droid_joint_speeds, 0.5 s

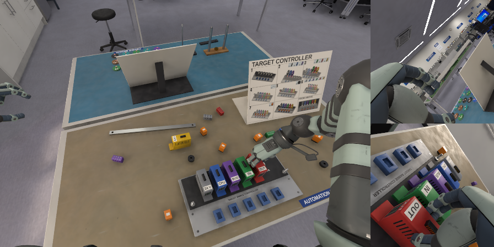R joints 121 14 -29 100 -58 -37 -109, 390 -271 908, 2 1 -100, -30 95 1, 28, tips 13 17 105, 20 58 106, 5 58 105, -9 37 47. L joints 149 115 76 118 60 -13 -94, 423 424 1181, 61 -23 -76, -71 26 -65, 40, tips 13 -13 104, 20 -65 106, 6 -66 105, -8 -34 55. Torso joints 768. Base. Head 0 53. Camera 126 3 1494, 61 0 -79, 0 -100 0

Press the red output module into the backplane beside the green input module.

[-0.05, 0.00, 0.01, -0.01, 0.01, 0.04, -0.05, 0.85, 0.013, 0.060, -0.062, -0.004, -0.036, -0.022, -0.003, -0.033, -0.022, 0.000, -0.002, 0.002, 0.00, 0.00, 0.00, 0.00, 0.00, 0.00, 0.00, 0.50, 0.000, 0.000, 0.000, 0.000, 0.000, 0.000, 0.000, 0.000, 0.000, 0.000, 0.000, 0.000, 0.000, 0.000, 0.000, 0.000, 0.00, 0.00]
